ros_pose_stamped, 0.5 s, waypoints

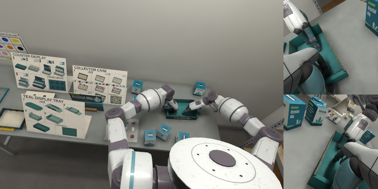R 665 -263 18, -2 0 -100, -5 100 0, 83, tips 21 -14 152, 22 126 153, 9 54 94. L 655 -61 13, -7 28 -96, -7 96 29, 12, tips 24 -35 133, 26 -79 133, 9 -55 85. Base. Camera -90 224 1269, 58 -4 -81, 6 -99 9
right_pose: {position: {x: 0.6646, y: -0.2627, z: 0.0185}, orientation: {x: 0.023, y: -1.000, z: 0.001, w: 0.010}}
right_gripper: {position: 0.0834}
right_thumb: {thumb_x: 0.0211, thumb_y: -0.0137, thumb_z: 0.1517}
right_index: {index_x: 0.0218, index_y: 0.1261, index_z: 0.1534}
right_middle: {middle_x: 0.0086, middle_y: 0.0540, middle_z: 0.0935}
left_pose: {position: {x: 0.6551, y: -0.0608, z: 0.0130}, orientation: {x: 0.038, y: -0.988, z: -0.144, w: 0.031}}
left_gripper: {position: 0.0117}
left_thumb: {thumb_x: 0.0244, thumb_y: -0.0347, thumb_z: 0.1328}
left_index: {index_x: 0.0264, index_y: -0.0786, index_z: 0.1330}
left_middle: {middle_x: 0.0087, middle_y: -0.0550, middle_z: 0.0847}
base: {forward: 0.0000, left: 0.0000, turn_left: 0.000}

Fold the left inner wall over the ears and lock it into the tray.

right_pose: {position: {x: 0.6621, y: -0.2668, z: -0.0032}, orientation: {x: 0.023, y: -0.999, z: 0.045, w: 0.015}}
right_gripper: {position: 0.0677}
right_thumb: {thumb_x: 0.0211, thumb_y: -0.0136, thumb_z: 0.1517}
right_index: {index_x: 0.0242, index_y: 0.1119, index_z: 0.1567}
right_middle: {middle_x: 0.0085, middle_y: 0.0540, middle_z: 0.0933}
left_pose: {position: {x: 0.6572, y: -0.0607, z: 0.0100}, orientation: {x: 0.038, y: -0.988, z: -0.145, w: 0.034}}
left_gripper: {position: 0.0000}
left_thumb: {thumb_x: 0.0264, thumb_y: -0.0571, thumb_z: 0.1238}
left_index: {index_x: 0.0285, index_y: -0.0633, index_z: 0.1269}
left_middle: {middle_x: 0.0087, middle_y: -0.0557, middle_z: 0.0796}
base: {forward: 0.0005, left: -0.0005, turn_left: 0.000}
